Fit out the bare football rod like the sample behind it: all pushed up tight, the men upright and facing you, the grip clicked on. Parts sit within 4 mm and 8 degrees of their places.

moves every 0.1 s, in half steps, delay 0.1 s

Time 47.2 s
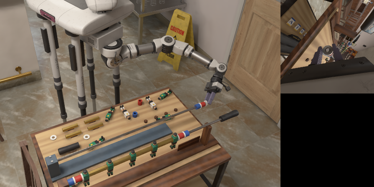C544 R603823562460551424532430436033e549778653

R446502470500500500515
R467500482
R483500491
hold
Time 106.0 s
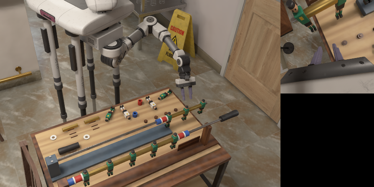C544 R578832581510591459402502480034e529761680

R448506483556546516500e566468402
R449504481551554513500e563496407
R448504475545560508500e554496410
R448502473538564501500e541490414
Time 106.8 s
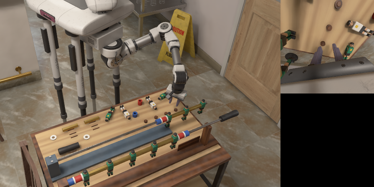C544 R557833572503598519418491556034e546756648

R453496469515568472500e514500454
R451494467515568474500
R447494468517568483500
R440494469522570492500
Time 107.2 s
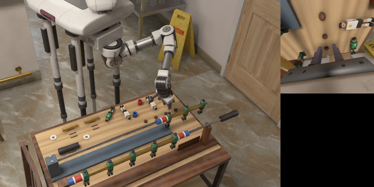C544 R547832565530593521452496588034e549754637

R436494471526570503500
R432494472527568511500
R430494473528566515500
R429494475528568515500
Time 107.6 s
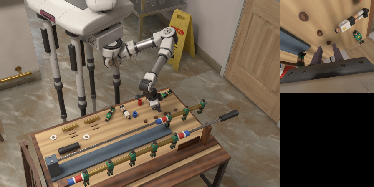C544 R534831560538590520499479598034e549751624

R429494477528568515500
R428494479528568515500
R428492479528568515500
R428492481528566515500
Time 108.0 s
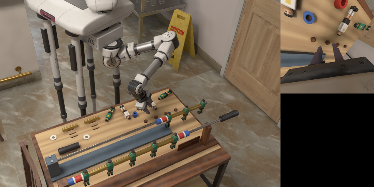C544 R520830555539590520546462580034e549751611

R428492483528566515500
R427492485530568515500
R427492485529568517500
R427494487528568515500
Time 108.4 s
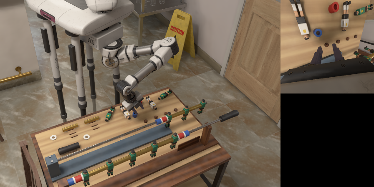C544 R505828552539590520580456541034e547752597

R427494487528568515500e478506427
R425494489528568515500e472502426
R426492491528566515500
R426494493528566515500
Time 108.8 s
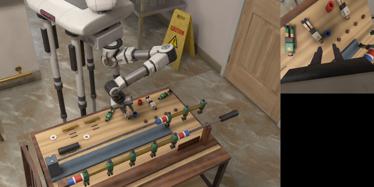C544 R490827549539590520592463490034e542753582

R426494493528568515500
R424496493530568515500
R416496495528568515500
R405496496528566515500
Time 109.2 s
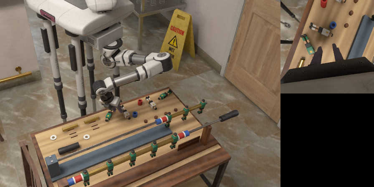C544 R475825548539590520579479442034e534758567

R391500499526562515500e421510409
R378508501522552512500e402486412
R384520502515534509500e396490421
R402532505507518505500
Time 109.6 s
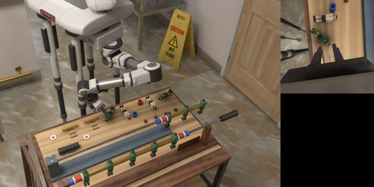C544 R452826548539590520550497414034e515758549

R438542503
R471544503
R494530501
R500512500
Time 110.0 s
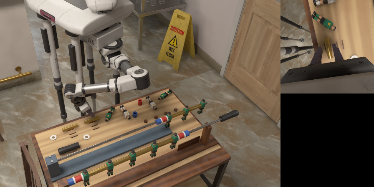C544 R441834548539590520546500411034e507763542

hold
hold
R500522502
R502546502
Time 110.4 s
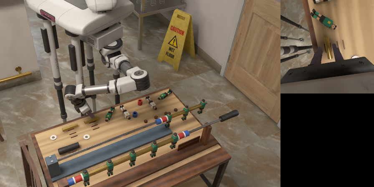C544 R441835548538590519546499411034e507764542

R502554502
R502544500500500500466
R500528500
hold
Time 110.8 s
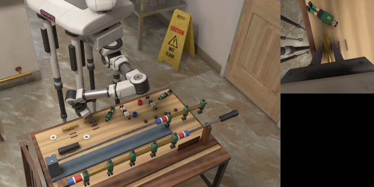C544 R441845549538590520546500411034e507769541

hold
R500500500
hold
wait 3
R500476500
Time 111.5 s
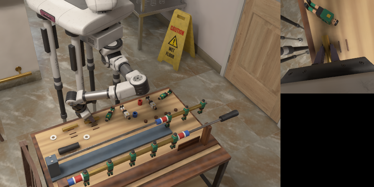C544 R441845549538590519546500411021e507769541

R502446500
R510412500
R524392504500498500500
R550386507495492503500e560434561
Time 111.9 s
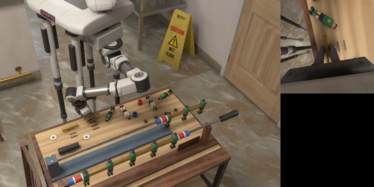C544 R443833548538591519546499411021e510761545

R573394511491484506500e588438589
R595410515484472509500
R609424517480460513500
R617440518475448516500
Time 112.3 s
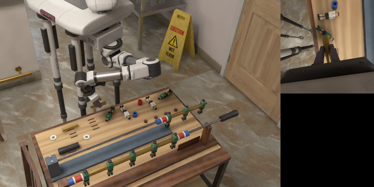C544 R458813551530594516558495419021e531752567

R619452519475438518500
R621464519475432518500
R622470519477430518500
R624476520480428519500e544548690
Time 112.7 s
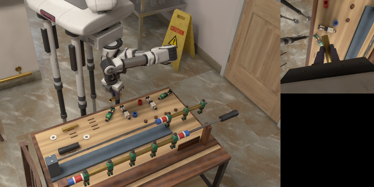C544 R481804555512599508588493453021e551758605

R624482520482428521500e513524695
R626486520484428522500e491520679
R628490520484428522500e480534651
R631494519486426522500e478550624
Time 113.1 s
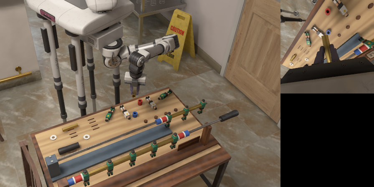C544 R507800559495600497600505502021e551765641

R633498519488426522500e473544605
R632500521490428523500
R632504521492428523500
R632508521492428525500
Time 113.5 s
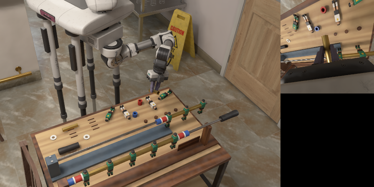C544 R533799563484597483584523549021e546774660

R633510519492428525500
R633512519491430527500
R633516517493430527500
R635520518495430530500
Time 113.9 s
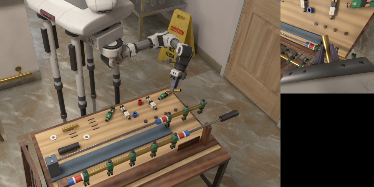C544 R560801567478592467545539581021e543780666

R635522518496432532500
R633524519500436533500
R631528517505438531500
R631532517509446528500
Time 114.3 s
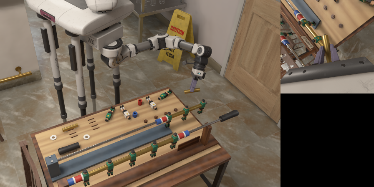C544 R588806571477587456494544589021e545783662

R629538515510454522500
R622544511509468516500
R607546504506478511500
R570544492505488505500
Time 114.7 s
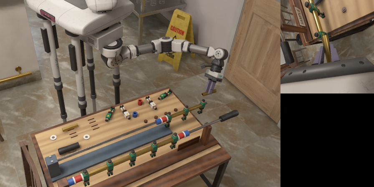C544 R613814575477586454462536585021e552782646

R532540479504494501500
R495528471
R475518471500500500500
R475510479
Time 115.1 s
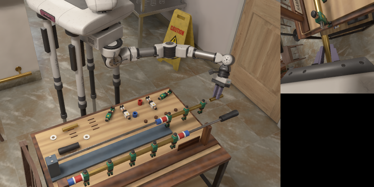C544 R619821572478586454458534584021e553784642

hold
hold
hold
R498498500
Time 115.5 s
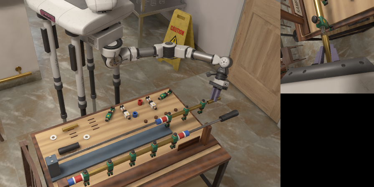C544 R616822570477586454458534584021e553785643

R494500497
R491500494
R489500494
R491500494
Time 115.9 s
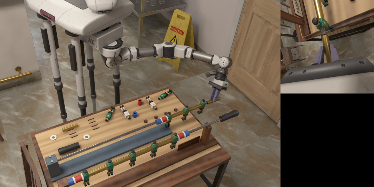C544 R615822569478586454458534584021e552785644

R491500494
R489500494
R489500494e499494508
R490500496
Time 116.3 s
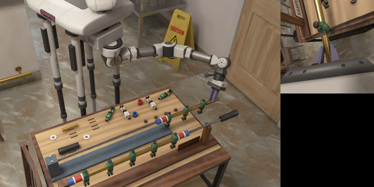C544 R613822568477586454458534584021e552785646

hold
hold
hold
R474498485
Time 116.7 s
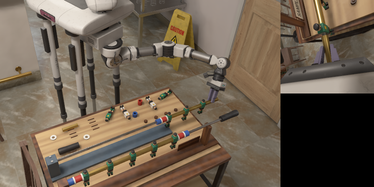C544 R612822568477586454458534584021e552785646

R446498470
R422500458
R415500455
R424500460
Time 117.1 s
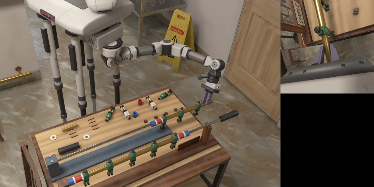C544 R598822560478586454458534584021e550786652

R442500470500500502514
R469500482
R487500492
hold
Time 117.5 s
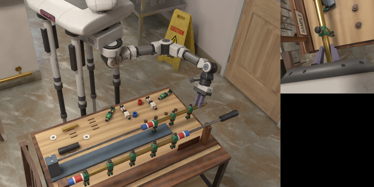C544 R590822556477586454457534584035e549787654

R500500500
hold
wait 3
R499478508
R497454516500500498504
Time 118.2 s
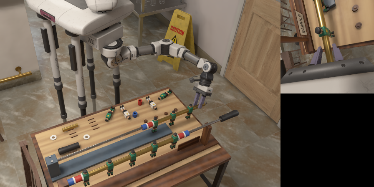C544 R590821556477586454458534584035e549786654

R493428515
R485420503499498496500
R469424468497492491500
R448438436496484487500
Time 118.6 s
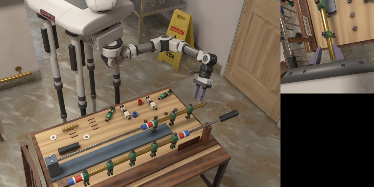C544 R587806556482586453457536583039e548779656

R430458413493474483500
R418476411492464478500
R405492416490458478500
R397500427489456480500
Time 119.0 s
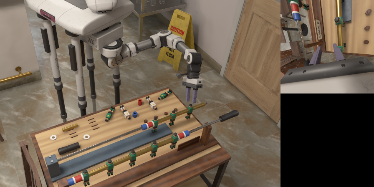C544 R571800539505585447445547569039e547769656

R388508444490458486500
R383512459494460491500
R377518474501460496500e503444448
R374522488506460501500e515468425
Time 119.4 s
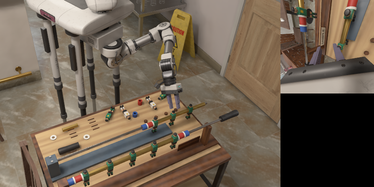C544 R548803530527581449432554550039e545755650

R372526502511460508500e526494411
R371528516516460513500e527502395
R371530528524460516500e520498384
R371532538533464518500e513500370
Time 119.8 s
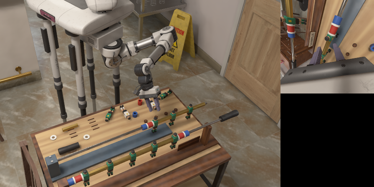C544 R522808533534588466418545534039e550754630

R372534549543472520500e505506367
R372536557553480521500e493500367
R373538565559486523500e483496375
R374538569559490524500
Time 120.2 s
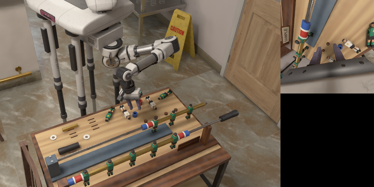C544 R496815544525597502408523531039e549753604

R380540572551492523500
R386544571541494519500
R399554568528496513500
R415562558517498509500
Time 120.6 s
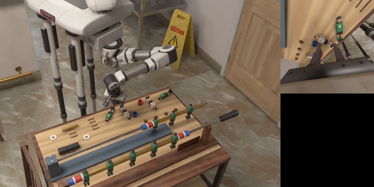C544 R474824558514594530405504531039e544756585

R444560539
R472550519
R491530506
hold
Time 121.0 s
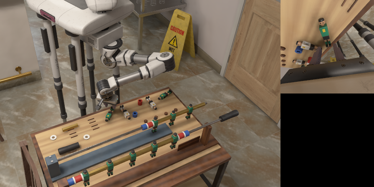C544 R467834564512594533405501531039e542760578

hold
R500500498
hold
hold
R502526500
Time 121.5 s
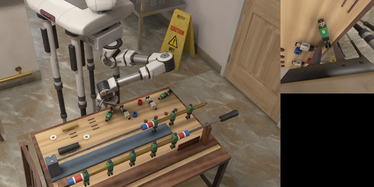C544 R466834564511594533405501531039e542761578

R502550500
R500560500
R500552500500500500462e500532486
R500534500e501524492
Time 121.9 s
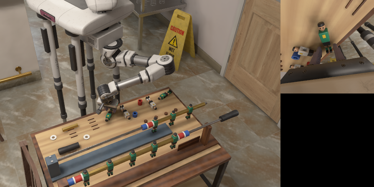C544 R467843564511594533405500531039e542766575

hold
R500502500
hold
hold
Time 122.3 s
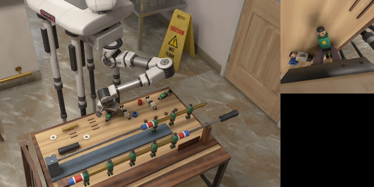C544 R467847564511594533405500531023e542767575

hold
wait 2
R500476500
R502446498
R508412489
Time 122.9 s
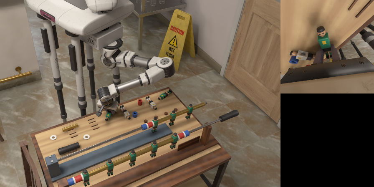C544 R467842564511594533405501531023e542765576

R518392479500498498500
R539388460498494498500
R561396444497490495500
R581412431491484492500e509466552
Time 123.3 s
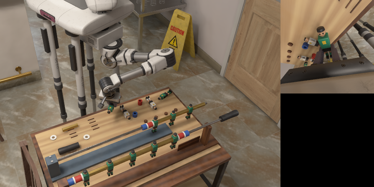C544 R474820556511594532404502527023e543754586

R595426423484478487500e509470552
R605442421473476483500
R615454423463476481500
R625464426455476480500
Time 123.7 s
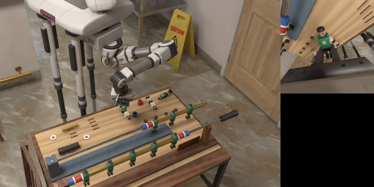C544 R494808541517597518402515511023e545749598

R631472434451474481500
R636478441450476483500
R639484449450476485500
R643490460447476489500
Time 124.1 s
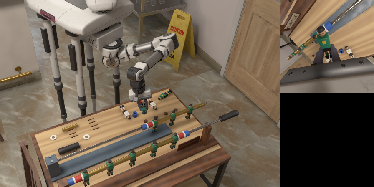C544 R520803529527596489404525487023e549750615

R645494471447478491500e519556601
R645498483444478492500e516572606
R643502493444478494500
R643508507446482495500
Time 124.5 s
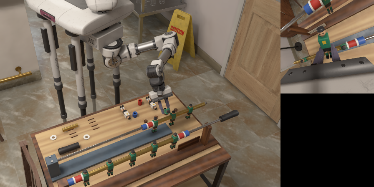C544 R549802524535585460409520464023e552763635

R641510517446486497500
R637512528448490495500
R634516536450496493500
R630518547453500488500
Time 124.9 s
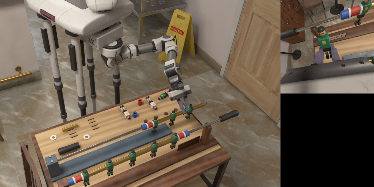C544 R576804529540565436412508453023e548784656

R624520556456502486500
R618524565464504488500e450590566
R613526573470504489500e457560549
R606530581479502492500e465538539
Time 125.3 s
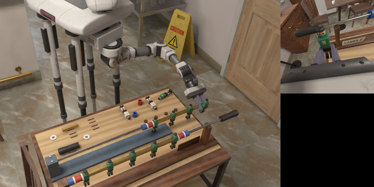C544 R601809541542543420411502455023e539802669

R600534589487500496500e470532529
R593540595e474536520
R584544600
R568546599
